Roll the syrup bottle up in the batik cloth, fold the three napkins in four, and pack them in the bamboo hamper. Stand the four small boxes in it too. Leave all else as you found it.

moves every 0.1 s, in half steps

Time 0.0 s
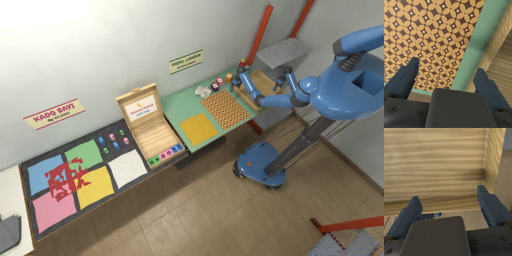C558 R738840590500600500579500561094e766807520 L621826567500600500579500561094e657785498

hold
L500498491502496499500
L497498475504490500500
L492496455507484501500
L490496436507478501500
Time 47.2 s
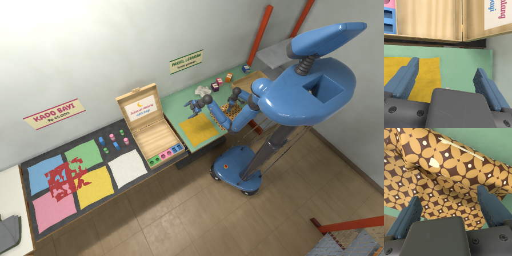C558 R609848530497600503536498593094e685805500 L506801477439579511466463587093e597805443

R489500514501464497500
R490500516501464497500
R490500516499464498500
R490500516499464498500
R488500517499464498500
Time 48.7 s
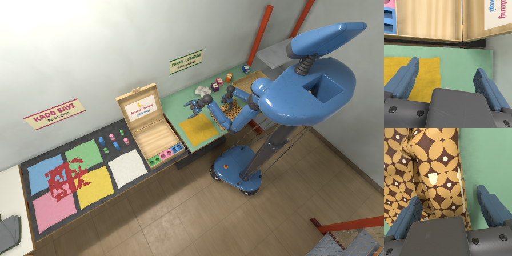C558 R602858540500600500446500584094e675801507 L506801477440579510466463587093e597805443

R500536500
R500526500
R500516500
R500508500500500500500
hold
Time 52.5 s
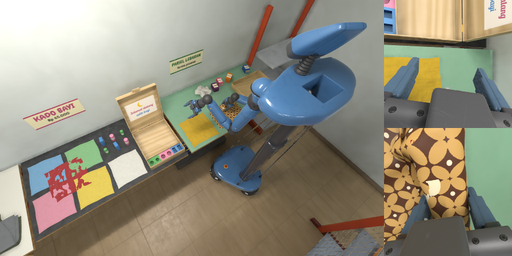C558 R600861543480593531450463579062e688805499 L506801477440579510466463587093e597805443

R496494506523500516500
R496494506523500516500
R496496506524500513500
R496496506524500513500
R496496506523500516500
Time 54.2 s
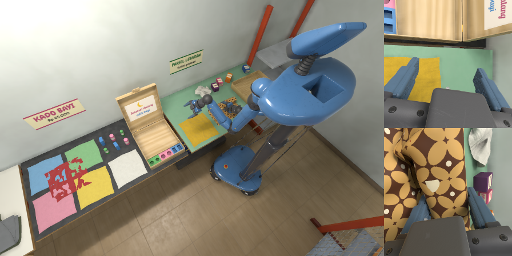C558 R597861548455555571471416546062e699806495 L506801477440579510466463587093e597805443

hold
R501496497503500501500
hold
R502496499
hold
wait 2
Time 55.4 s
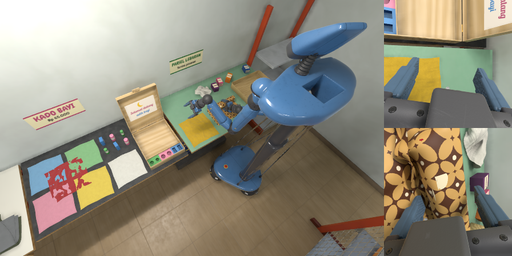C558 R597859549455554571472416546085e699806495 L506801477439579511466463587093e597805443

R503502501
R501502502
R505502497
R520498473
R535492448
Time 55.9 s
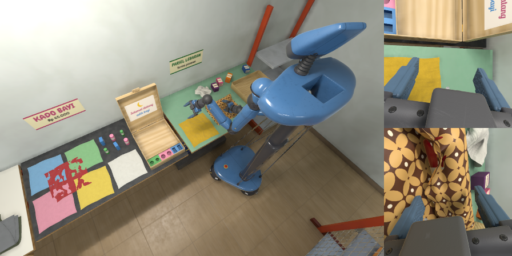C558 R598859547455554571471416546086e701806494 L506801477440579510466463587093e597805443

R533478449
R523470465499500498500
R512474483496500495500
R503484496490500493503
R498482501482500491500
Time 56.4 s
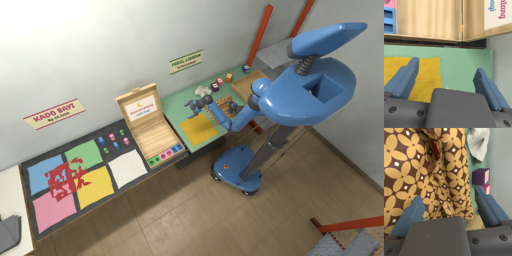C558 R604852538457560568468420551086e708806494 L506801477439579511466463587093e597805443

R498478501477500484505
R500478500474500481500
R501480502472500482500
R499484503472500482500
R499490503471500480503
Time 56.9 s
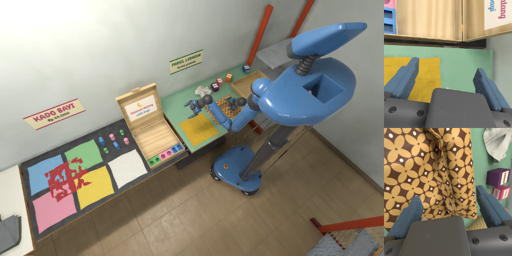C558 R603847539469581549456442569094e701806494 L506801477439579511466463587093e597805443

R497496504471500480500
R497502504472500482500
R498504505472500482500
R496504506471500480500
R493504510471500480500
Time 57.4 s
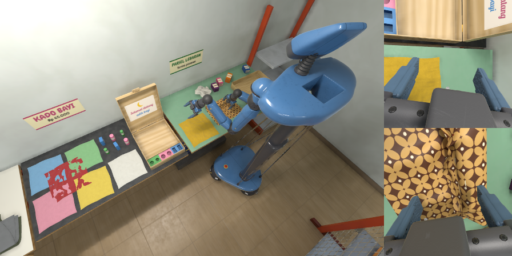C558 R602848540484596524448471581094e688805499 L506801477439579511466463587093e597805443

R493506510471502480500
R493508510472502482500
R492508511475500485500
R493506510481500487500
R497504508487500491500
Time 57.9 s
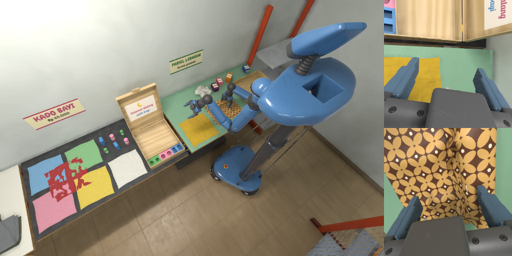C558 R601850543499600502447498584094e674801507 L506801477440579510466463587093e597805443

R499502503494500496500
hold
hold
R500498500500500500500
R499500503
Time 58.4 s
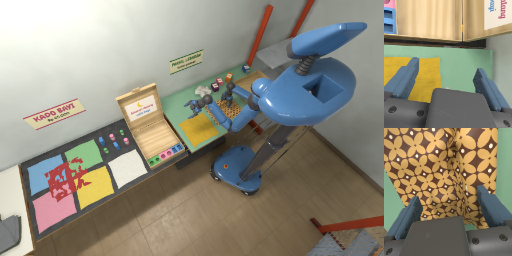C558 R601850543500600500446500584094e672800509 L506801477439579511466463587093e597805443

R488500521
R476502538
R467504551
R466510554
R478516537
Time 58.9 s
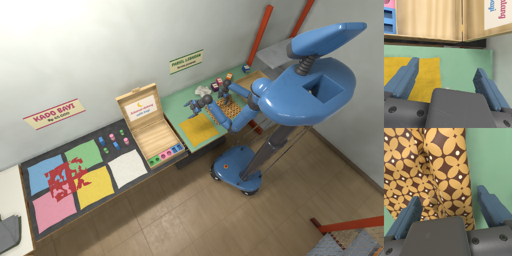C558 R593852555500600500447500585094e664796515 L506801477440579510466463587093e597805443

R493524512
R500532500
R502536499
R502532499
R500524500
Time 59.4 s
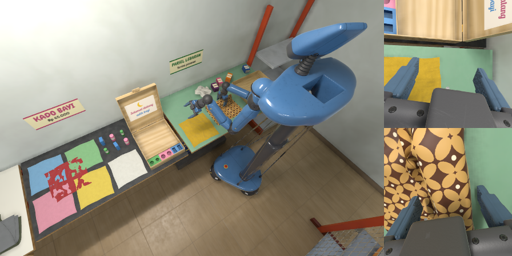C558 R593861555500600500446500584094e663795516 L506801477439579511466463587093e597805443

R500514500
hold
hold
R499498498500500500495
hold
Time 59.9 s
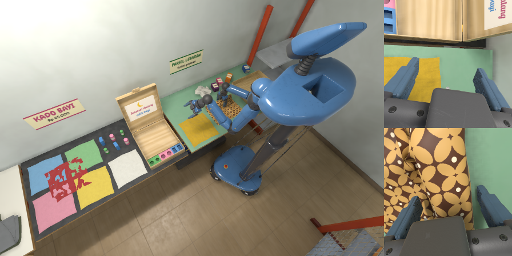C558 R593862555500600500447500584094e662795516 L506801477439579511466463587093e597805443

hold
hold
R501500502500500500495
hold
R500498500500500500495
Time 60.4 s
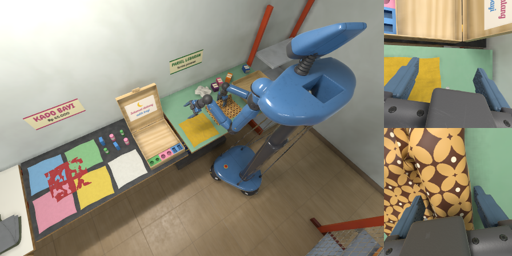C558 R593862555500600500446500584079e662795516 L506801477440579510466463587093e597805443

hold
R500500500500500500495
R502500499
R502500499500500500495
hold
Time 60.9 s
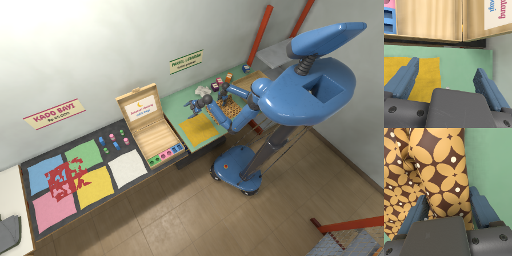C558 R593862555500600500446500584069e662795516 L506801477440579510466463587093e597805443

R500500500500500500495
hold
R501498497500500500495
hold
R500500500500500500495
hold
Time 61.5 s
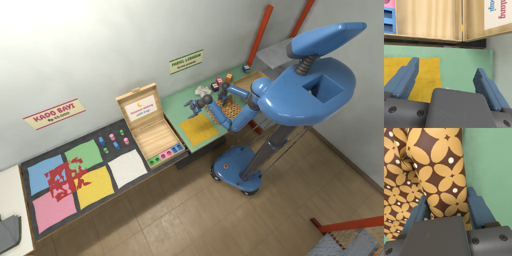C558 R593862555500600500446500584062e662795516 L506801477440579510466463587093e597805443

R500498500500500500495
hold
hold
hold
R501498497504500503500
R501496497510500507500
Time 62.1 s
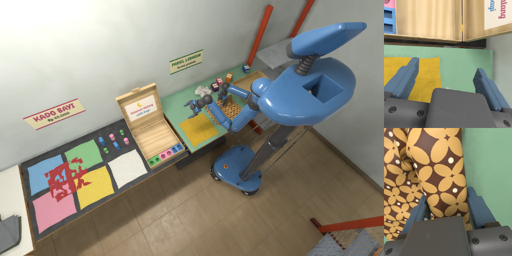C558 R593862555499600501446499584062e663795516 L506801477440579510466463587093e597805443

R501494497516500510500
R501494497519500513500
R501494497522500514500
R501494497523500516500
R501494497523500516500
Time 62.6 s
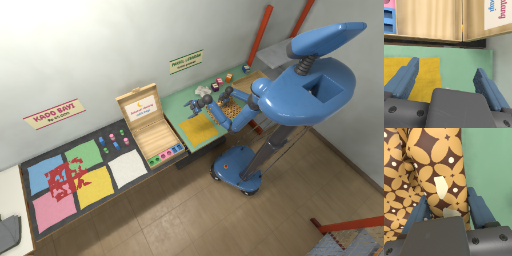C558 R593861554487597521448475582062e672800508 L506801477440579510466463587093e597805443

R503494496525500515500
R503494496525500515500
R501494497525500515500
R501494497526500517500
R503494496524500518500
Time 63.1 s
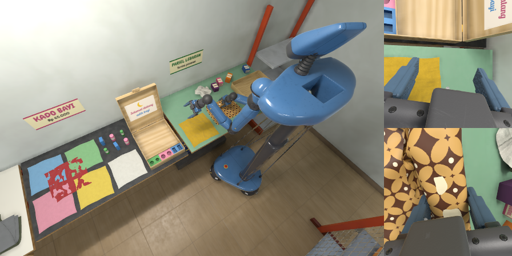C558 R594861554473587542454450573062e683804501 L506801477440579510466463587093e597805443

R503496496523500516500
R503496496525500515500
R503494496525500515500
R503494496525500515500
R503496496526500517500
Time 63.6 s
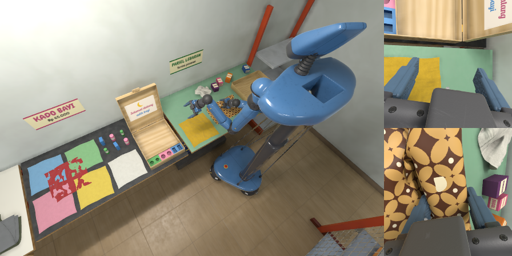C558 R594860553462570560463429560062e692806497 L506801477440579510466463587093e597805443

R502498495526500517500
R505498496522500514500
R503498496521498512500
R503498496519498511500
R501498497512500507500
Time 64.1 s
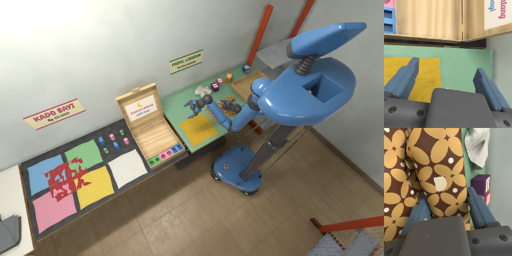C558 R595861552454553571471415545062e697806495 L506801477440579510466463587093e597805443

R502496499506500504500
R500496500504500503500
hold
R501496497
R501496497
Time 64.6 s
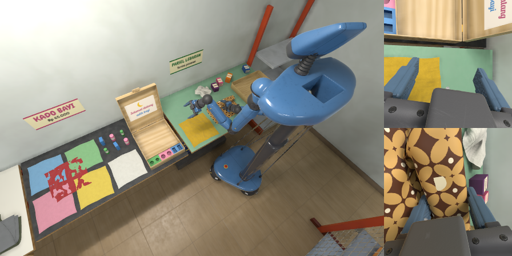C558 R595861552454551572473414543062e697806495 L506801477440579510466463587093e597805443

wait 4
R502498499
hold
R502500499
hold
hold
R500502500
hold
R502498499
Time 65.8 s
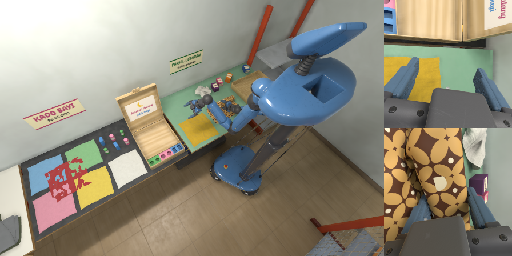C558 R595861552454551572473414543062e696806495 L506801477439579511466463587093e597805443

hold
R500498500
hold
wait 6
R500500500500500500510
R500500500500500500504
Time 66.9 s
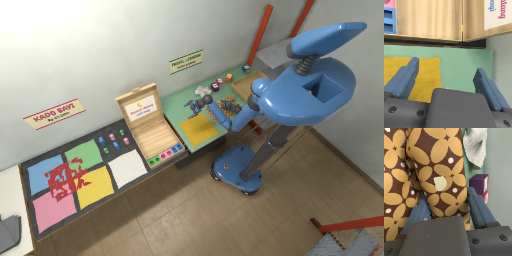C558 R595861552454551572472414543062e697806495 L506801477439579510466463587093e597805443

hold
hold
R504506498
R505500496
R507500490
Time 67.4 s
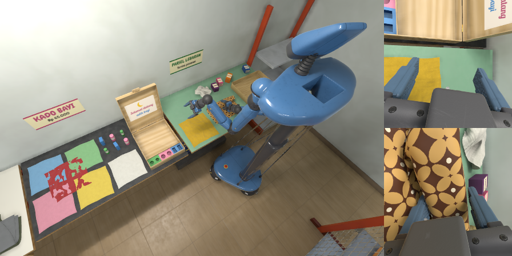C558 R595861552454551572473414543066e697806495 L506801477440579510466463587093e597805443

R508498485
R513498481
R515498480
R514498478
R514496478
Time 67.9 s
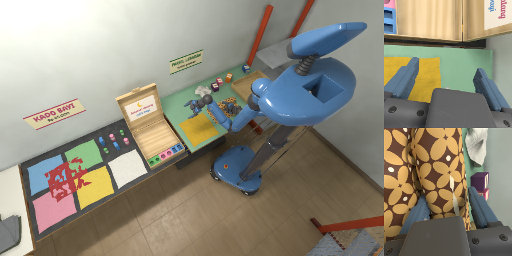C558 R599860546454551572473414543066e701806494 L506801477439579511466463587093e597805443

R517496479
R514494478
R514490478
R508492485
hold
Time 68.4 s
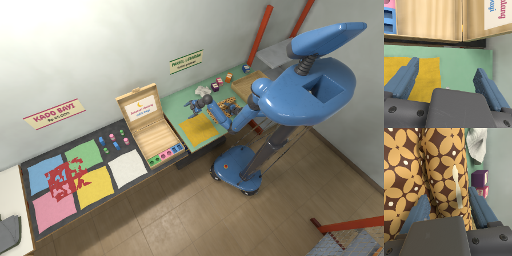C558 R602859541454551572473414543066e706806494 L506801477439579511466463587093e597805443

hold
hold
hold
R502492499496500495505
R505482496490500493516
R506474495484502490500
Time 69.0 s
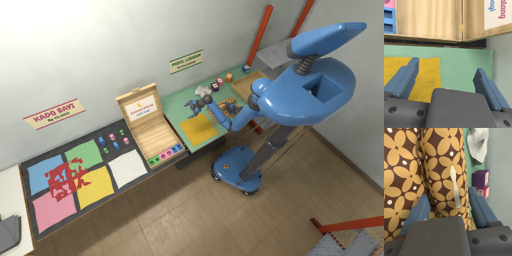C558 R602857541455555570470416546066e706806494 L506801477440579510466463587093e597805443

R505472496478502486521
R501474497474500483500
R498478501474500481504
R493480508472500482500
R491482513472500482500
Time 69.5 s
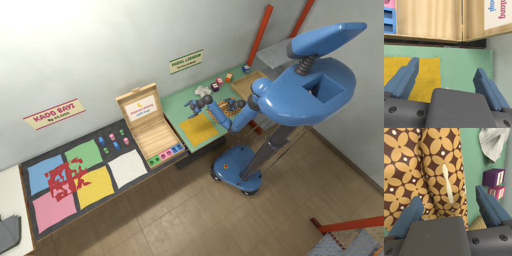C558 R602850541465576555459435564090e701806494 L506801477439579511466463587093e597805443

R489486519472500482500
R486488522472500482505
R486492522474500481500
R489496519474500481500
R491502518472502482500
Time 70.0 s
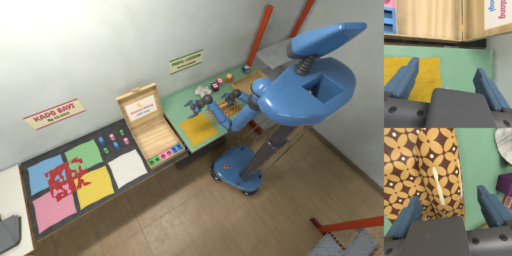C558 R599848546480592532450462578094e685805500 L506801477439579511466463587093e597805443

R490506516472502482500
R492510515474500481500
R493514512474500481500
R495514509473500484500
R497516504475500485500
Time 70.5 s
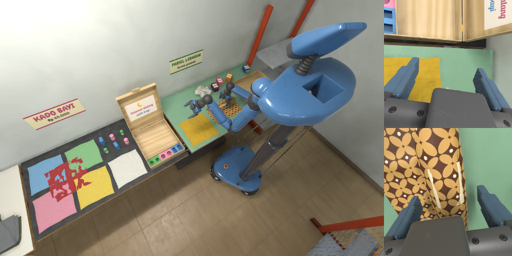C558 R596851550496600507447492584094e670799510 L506801477439579511466463587093e597805443

R500522500485500492500
R500526500
R502532499500500500500
R502536499
R502530499
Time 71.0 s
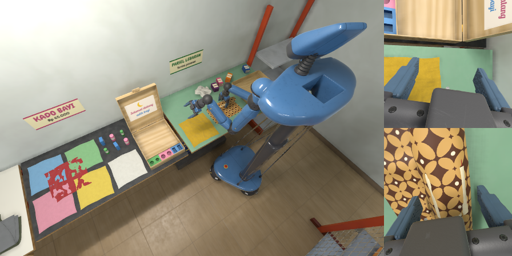C558 R596859550500600500447500584094e667797513 L506801477439579511466463587093e597805443

R500522500
hold
R500504500
hold
R500498500500500500495
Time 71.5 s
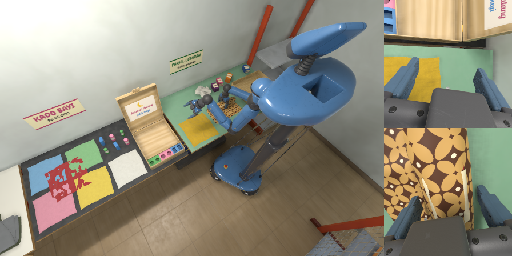C558 R596862550500600500447500585094e667797513 L506801477440579510466463587093e597805443

R500498500
hold
R502500499500500500495
hold
R500500500500500500495
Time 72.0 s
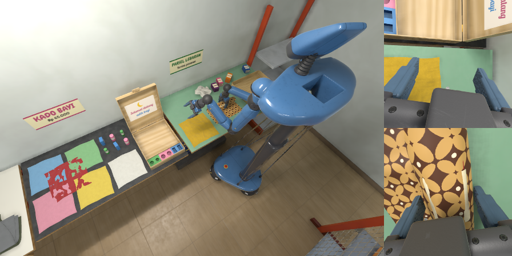C558 R596862550500600500447500584084e667798513 L506801477440579510466463587093e597805443

hold
R500498500500500500495
hold
R500500500500500500495
hold
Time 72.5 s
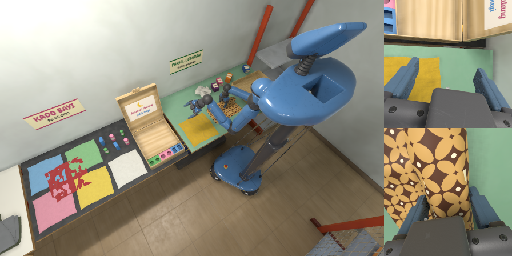C558 R596862550500600500447500584069e667797513 L506801477440579510466463587093e597805443

R500500500500500500495
hold
R500498500500500500495
hold
R502498499500500500495
hold
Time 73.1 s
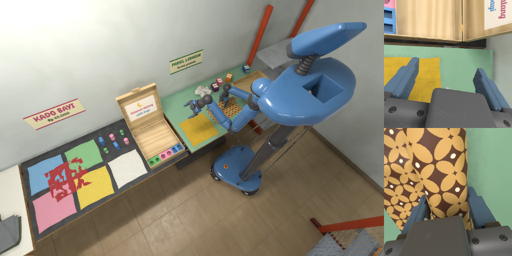C558 R596862550500600500446500584062e667797513 L506801477440579510466463587093e597805443

R502498499500500500495
hold
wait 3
R500498500504500503500
R499496498509500505500
R500494500515500508500
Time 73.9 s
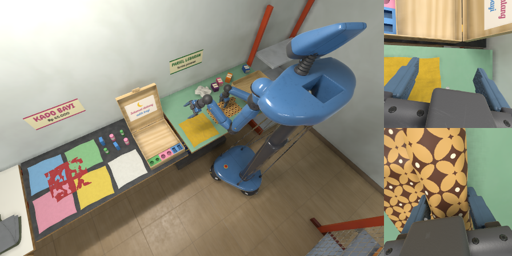C558 R596862550499600503446497584062e668798512 L506801477440579510466463587093e597805443

R498494501519500511500
R498492501519500513500
R498492501520500515500
R498492501523500516500
R498492501523500516500
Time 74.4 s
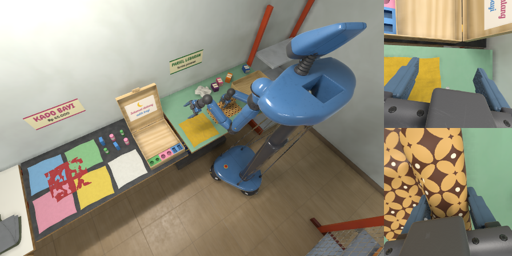C558 R596861550485596523449472581062e677802505 L506801477440579510466463587093e597805443

R498494501522500514500
R498494501522500514500
R500494500522500514500
R500494500522500514500
R501496502523500516500
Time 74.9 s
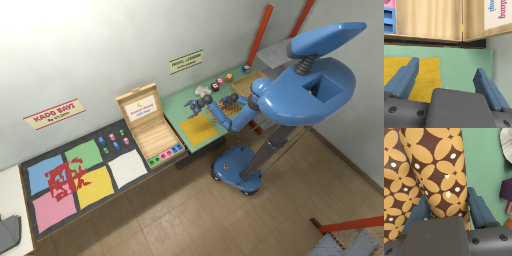C558 R595861551473587542454450573062e686805500 L506801477440579510466463587093e597805443

R500496500523500516500
R500496500524500513500
R498496501524500513500
R501498502522500514500
R500498500522500514500
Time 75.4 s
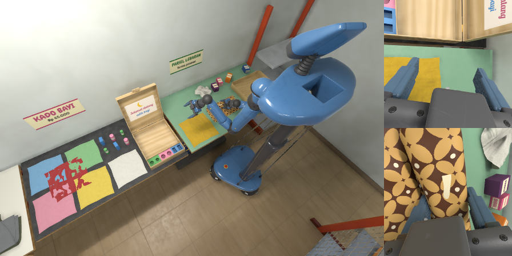C558 R595861551463571559462430560062e693806497 L506801477440579510466463587093e597805443

R500498500522500514500
R500498500523500516500
R501498502522500514500
R500500500519500511500
R500500500516500510500
